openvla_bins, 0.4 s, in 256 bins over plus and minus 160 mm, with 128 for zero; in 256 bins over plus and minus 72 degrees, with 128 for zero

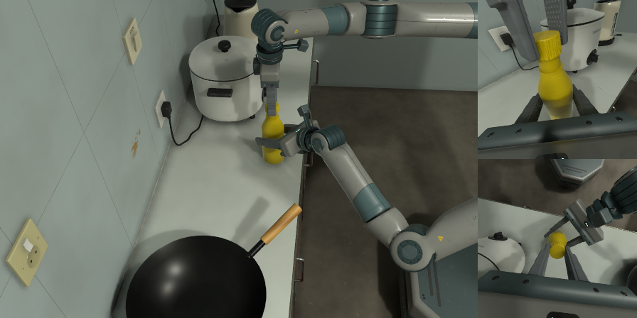R 94 -149 1412, 8 68 73, -9 74 -67, 37. L 90 -73 1516, -55 -10 83, 73 -53 42, 64. Camera 1150, -8 -68 -73

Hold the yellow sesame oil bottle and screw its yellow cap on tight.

125 129 129 128 128 128 51 128 128 128 128 128 128 112
